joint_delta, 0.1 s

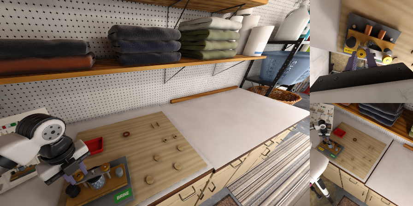R joints -96 102 66 133 65 98 108, 523 141 155, 0 0 -100, 52 -86 0, 26. Torso joints 675. Base. Camera 253 -35 557, 79 -33 -51, -39 -92 0

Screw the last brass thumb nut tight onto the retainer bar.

R502500505499503498765486 B500500500
